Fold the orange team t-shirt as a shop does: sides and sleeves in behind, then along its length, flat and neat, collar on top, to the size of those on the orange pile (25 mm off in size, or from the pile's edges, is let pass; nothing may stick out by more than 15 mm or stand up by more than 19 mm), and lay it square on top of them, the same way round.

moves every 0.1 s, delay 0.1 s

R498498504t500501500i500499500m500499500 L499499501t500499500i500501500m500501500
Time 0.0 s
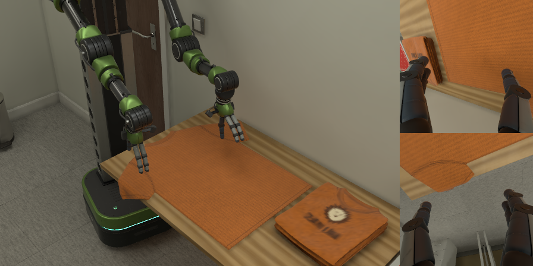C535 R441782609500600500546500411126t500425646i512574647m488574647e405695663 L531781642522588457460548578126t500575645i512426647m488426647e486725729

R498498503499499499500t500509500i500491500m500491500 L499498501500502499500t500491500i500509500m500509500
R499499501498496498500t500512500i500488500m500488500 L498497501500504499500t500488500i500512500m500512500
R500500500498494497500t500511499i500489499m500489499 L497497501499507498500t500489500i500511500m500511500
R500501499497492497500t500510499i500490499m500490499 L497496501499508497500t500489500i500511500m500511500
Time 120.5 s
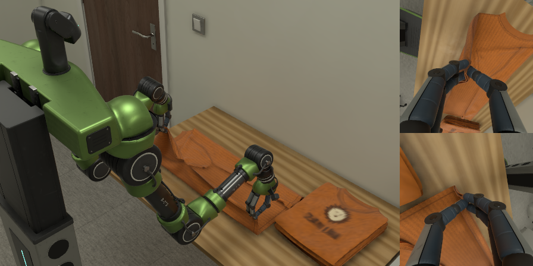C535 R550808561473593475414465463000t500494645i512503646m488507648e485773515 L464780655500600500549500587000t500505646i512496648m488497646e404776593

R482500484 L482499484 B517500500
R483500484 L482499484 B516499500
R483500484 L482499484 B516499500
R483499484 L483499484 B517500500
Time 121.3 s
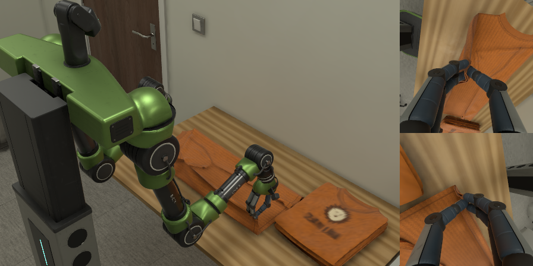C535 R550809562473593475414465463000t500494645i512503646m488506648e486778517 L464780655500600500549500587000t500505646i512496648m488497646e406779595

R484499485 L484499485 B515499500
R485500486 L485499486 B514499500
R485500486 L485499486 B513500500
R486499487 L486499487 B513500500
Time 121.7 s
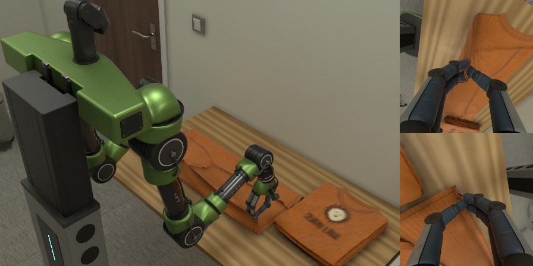C535 R550808561473593475414465463000t500494645i512503646m488506648e487779517 L464780655500600500549500587000t500505646i512496648m488497646e407780595

R486499488 L486500488 B513500500
R488499489 L487500489 B512500500
R488500490 L488500490 B511500500
R489499490 L489499490 B510500500
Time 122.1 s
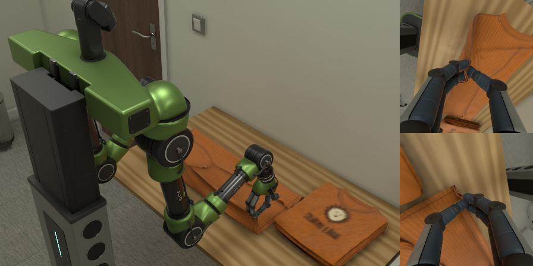C535 R550808562473593475414465463000t500494645i512503646m488506648e487780518 L464780655500600500549500587000t500505646i512496647m488497646e407781596

R489499491 L490499490 B509500500
R490500491 L490499491 B508500500
R492500492 L491500492 B507500500
R493500493 L492499493 B506500500
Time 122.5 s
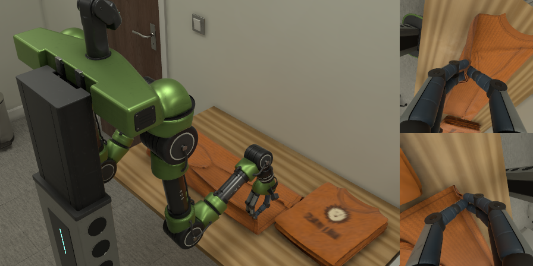C535 R549808561473593475414465463000t500494645i512503646m488506648e487781518 L464780655500600500549500587000t500505646i512496647m488497646e407781596

R494499494 L493500494 B506500500
R494499495 L494500495 B505499500
R495499496 L496500496 B503499500
L497499497 B502500500
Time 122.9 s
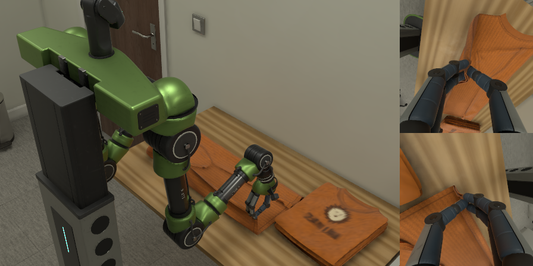C535 R549808561473593475414465463000t500494645i512503646m488506648e487781518 L463780655500600500549500587000t500505646i512496647m488497646e407781595

hold
hold
hold
R499500499 L499499499
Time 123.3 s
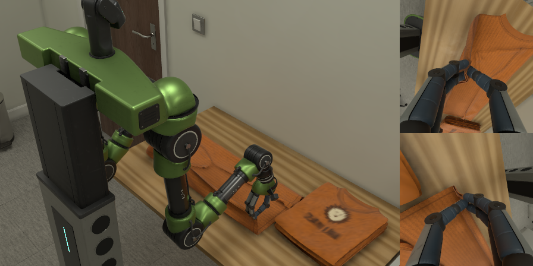C535 R549808561473593475414465463000t500494645i512503646m488506648e486781518 L463780655500600500549500587000t500505646i512496647m488497646e407781595

hold
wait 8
R501499501 L503500503499500501500
R503499502499500501500 L506501506498500501500
R504500504498501501500 L510502509497500502500
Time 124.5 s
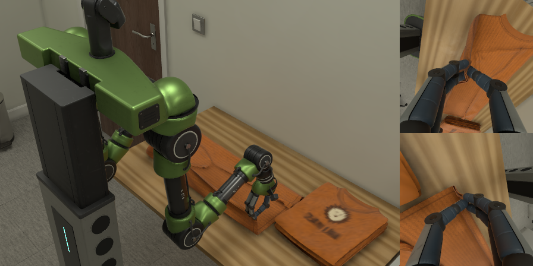C535 R549808561473593475414465463000t500494645i512503646m488506648e486781517 L463780655500600500549500587000t500505646i512496647m488497646e407781596

R505500504498501502500 L512503511496500502500
R505501505498501502500 L513503512495500502500
R505501505498501502500 L514503513495500502500
R506501505497501502500 L515504514494500503500
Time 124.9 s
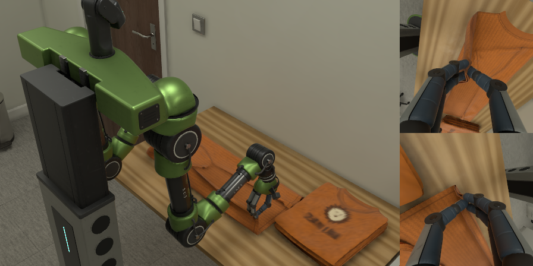C535 R551809562471592473415462464000t500494645i512503646m488506648e489781520 L467781658497600496549505587000t500505646i512496647m488497646e412781600

R507501506497501502500 L516506515494500503500
R507502506497501503500 L517507516494500503500
R507502506497501503500 L517508516494500503500
R507503506496501503500 L518509516493500504500
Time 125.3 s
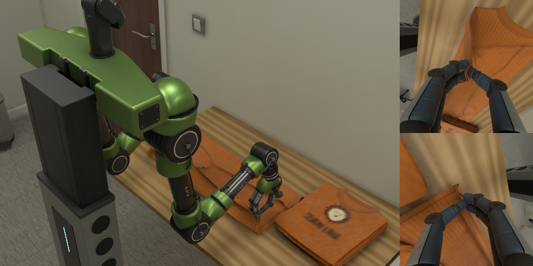C535 R552809564468590471415459466000t500494645i512503646m488506648e493780523 L472782662494599490549512586000t500505646i512496647m488497646e419779607

R507503507496501502500 L518510516493500504500
R507503507496501502500 L518511517493500504500
R507504507497501503500 L518512517493500503500
R507505507497501503500 L518514517493500503500
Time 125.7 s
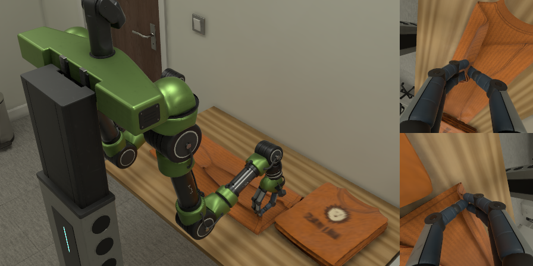C535 R555810566465588468416455469000t500494645i512503646m488506648e497779526 L478786667490598482548521585000t500505646i512496647m488497646e426777614

R507506507497501503500 L518517516493500503500
R507506507497501503500 L518519516493500504500
R507507507497501503500 L517521515494500504500
R507507507497501503500 L517521515494500503500
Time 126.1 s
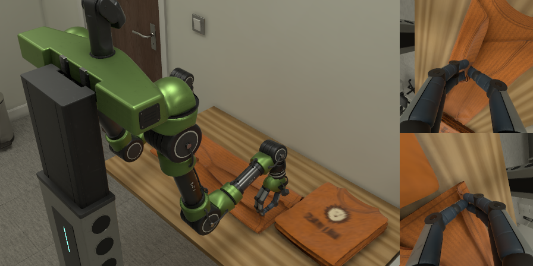C535 R557812569462585465418451471000t500494645i512503646m488506648e501778530 L484791673486596474547530583000t500505646i512496647m488497646e431774620

R506508506497500503500 L517522514494500503500
R506508506497500503500 L516522513493500503500
R506507506497500502500 L515522513494500503500
R506507505497500502500 L514522513494500503500
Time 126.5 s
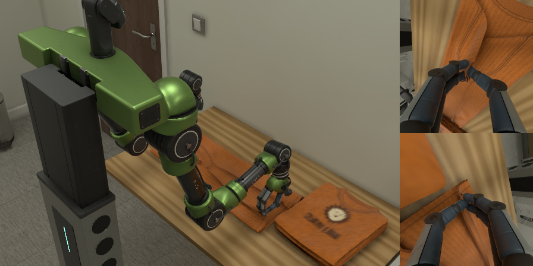C535 R560815571458582462420447474000t500494645i512503646m488506648e504776533 L490799678481592466546539580000t500505646i512496647m488497646e436771625

R506507505498500502500 L513521512494500503500
R505507505498500502500 L513520511495500503500
R505507505498500502500 L512520510495500503500
R504507504 L511519509495500502500
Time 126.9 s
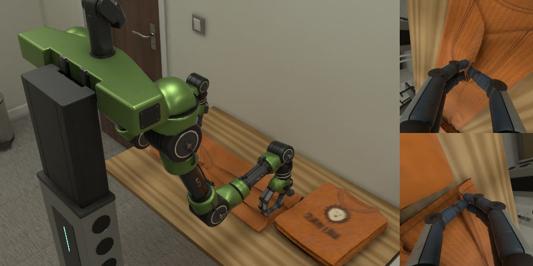C535 R562817573456580460421444476000t500494645i512503646m488506648e507775536 L494805682477589460544546577000t500505646i512496647m488497646e441767630

R504507503498500502500 L510519508495500502500
R504506503 L509517507496500502500
R503505503499500501500 L508516506497500502500
R503505503499500501500 L507514505497500502500
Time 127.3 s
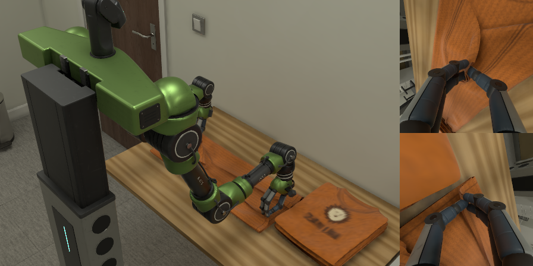C535 R563819574454578458422442477000t500494645i512503646m488506648e510773538 L498812684474586455543552574000t500505646i512496647m488497646e445763635

R502504502499500501500 L506512505497500501500
R501503501 L504509503
hold
R500500500
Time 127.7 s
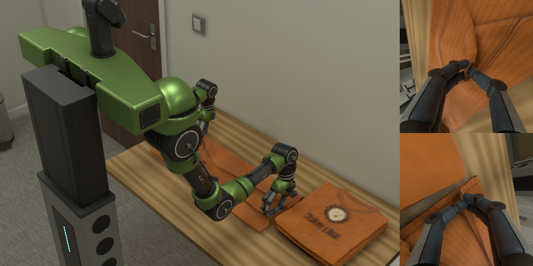C535 R564821575453577457423440478000t500494645i512503646m488506648e511772539 L501817687473583452541556572000t500505646i512496647m488497646e448759638

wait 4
L499499499
hold
L498498498
hold
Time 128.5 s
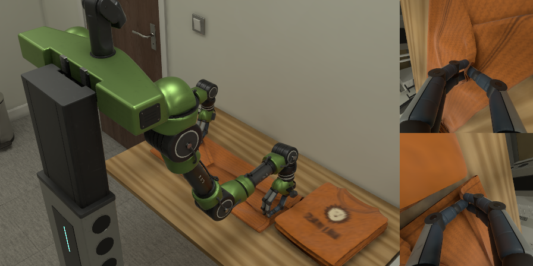C535 R565821575453577457423440478000t500494645i512503646m488506648e511772539 L501817687473583452542556572000t500505646i512496647m488497646e449759638

hold
hold
hold
L501503500
R500501500 L502506501
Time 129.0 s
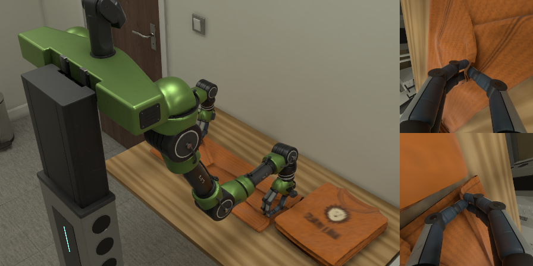C535 R565821575453577457423440478000t500494645i512503646m488506648e511772539 L501817686473583452542556572000t500505646i512496647m488497646e448759638

L503508501
R501502501 L503509502
L502509502
R500501500 L502508502
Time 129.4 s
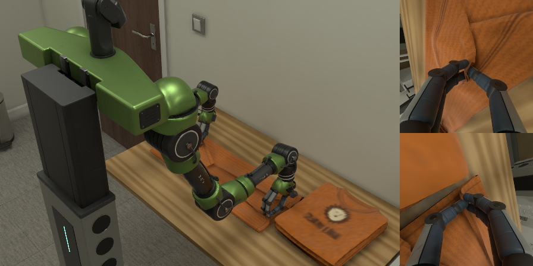C535 R565822576453577457423440478000t500494645i512503646m488506648e512772539 L501819687473583451541556572000t500505646i512496647m488497646e449758639

R500501500 L501506501
hold
hold
hold
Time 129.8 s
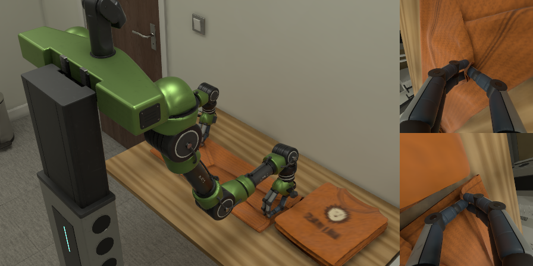C535 R565822576453577457423440478000t500494645i512503646m488506648e512772540 L502822688473583451541556572000t500505646i512496647m488497646e450757640

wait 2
Rt500524485i500484491m500478488 Lt500474484i500521488m500518490
Rt500510493i500496496m500491494 L500499500t500490492i500507494m500505495
R500499500t500492499i500511500m500507498 Lt500508498i500491498m500490499
Rt500486501i500516501m500512499 Lt500514500i500486499m500484501
Rt500484502i500517502m500514500 Lt500516502i500484501m500484502
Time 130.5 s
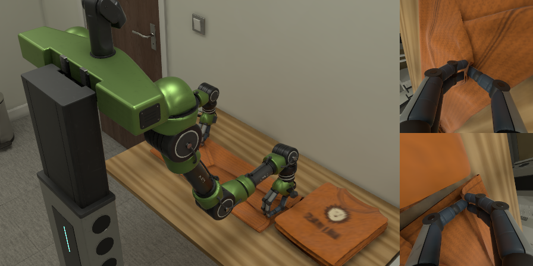C535 R565823576453577457423440478000t500491644i512508645m488509646e512772540 L502822688473583452542556572000t500509644i512493645m488492645e450756640

Rt500490501i500510501m500509501 Lt500510501i500490501m500490501
R499499499t500497500i500503500m500503500 Lt500503500m500497500
Li500499500
Rt500501500i500499500 Li500501500
R500499500 L500498499i500501500
hold
L500498500
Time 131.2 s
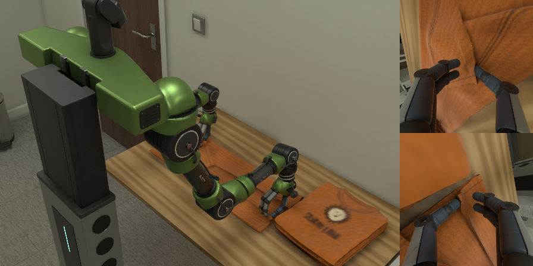C535 R565822576453577457423440478023t500480645i512519646m488519646e512772540 L503822688473583451541556572023t500521645i512481646m488480646e450756640

R500498500 L500498500
R500498500 L500498500
L500498500
R501499500 L500498500
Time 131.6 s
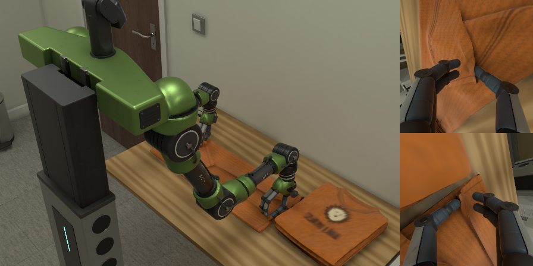C535 R565822576453577457423440478022t500480645i512519646m488519646e512772540 L503822688473583451542556572023t500521645i512481646m488480646e451756640

L500498500
R500499500
hold
hold
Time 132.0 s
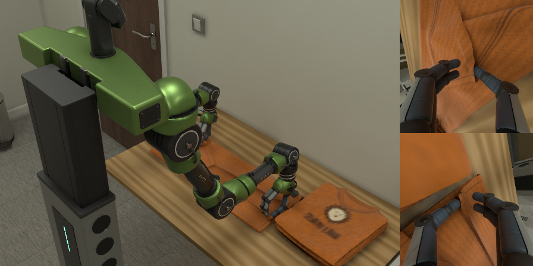C535 R566822577453577457423440478022t500480645i512519646m488519646e513771540 L503821688473583451541556572023t500521645i512481646m488480646e451756641

hold
R502499502 L502499502
R506498505501500499500 L505498505501500500500
R509496508 L508496508
R510495509502500498500 L509495509502500499500
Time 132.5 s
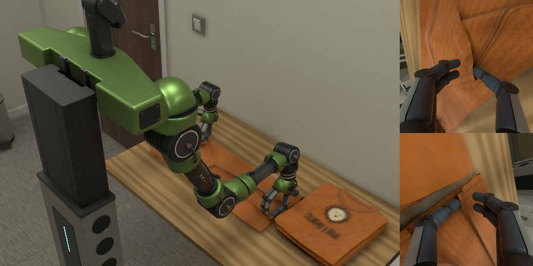C535 R567822578453577457423441478022t500480645i512519646m488519646e513771541 L504821689473583452541555572023t500521645i512481646m488480646e452755641

R509493509503501497500 L508493508504499498500
R508491508505501494500 L505491505507499496500
R506486508508502490500 L503486500511499494500
R503482507511502487500 L501481497514499492500
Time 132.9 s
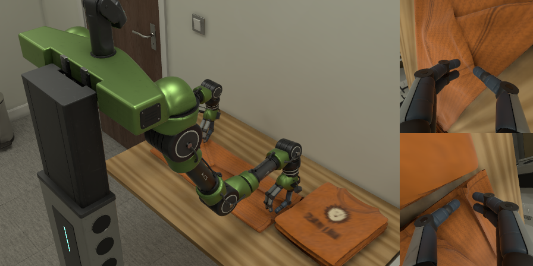C535 R570820581456581460420445476022t500480645i512519646m488519646e515770542 L507819692475586456542551575023t500521645i512481646m488480646e453753642

R500477507513503484500 L501475494516499491500
R498474506513503484500 L502470492517498491500
R496472506513503484500 L502468491517498492500
R495471506512503486500 L503467491515498492500
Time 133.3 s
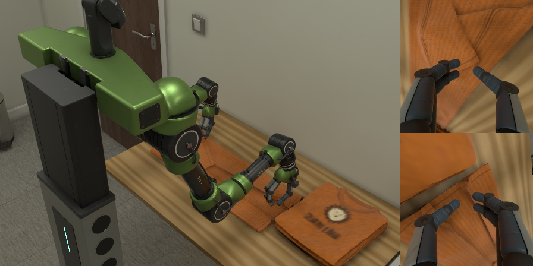C535 R571813584470592473411463472022t500480645i512519646m488519646e509773538 L508812691485595472545532583023t500521645i512481646m488480646e447762634

R494472506510502488500 L503469491513499493500
R495476505509502490500 L502473492511499494500
R496483503506501493500 L501481494
hold
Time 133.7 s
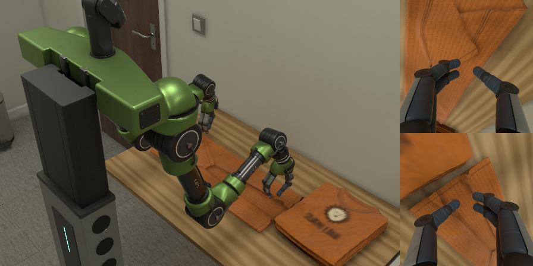C535 R570805586483597484407479471022t500480645i512519646m488519646e504776534 L509802689493599486546516587023t500521645i512481646m488480646e443767627

hold
hold
hold
hold
